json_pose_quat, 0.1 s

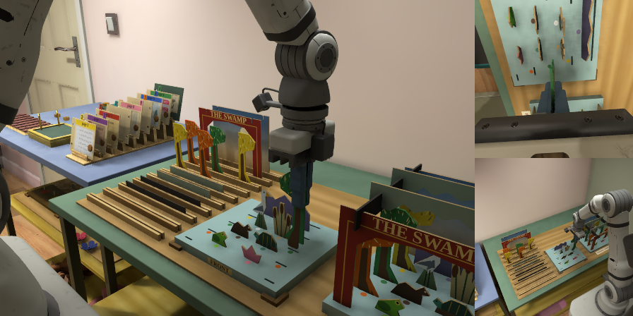R 510 -75 126, 1 0 -100, 100 3 1, 3. Base. Camera 21 -421 411, 67 66 -34, 70 -71 -1
{"arm": {"position": [0.510, -0.075, 0.126], "rotation": [0.003, 0.695, 0.719, 0.003], "gripper": 0.003}, "base": [0.000, 0.000, 0.000]}

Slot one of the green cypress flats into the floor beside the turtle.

{"arm": {"position": [0.510, -0.076, 0.124], "gripper": 0.000}}
